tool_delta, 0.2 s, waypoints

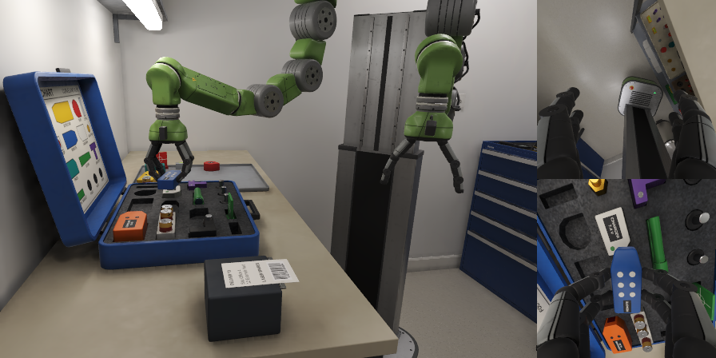R -253 250 944, 0 100 1, 100 0 -3, 36, tips 19 -26 147, 18 26 147, -18 27 146, -18 -26 146. L 337 199 769, 0 100 0, -93 0 37, 126, tips 18 74 147, 18 -74 147, -18 -74 147, -18 74 147. Base. Camera 1225, 1 26 97, 100 -3 0

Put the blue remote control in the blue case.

R459509529500498472485t500518494i500475491m500477492r500523492 L499500500500500501500 B500500500
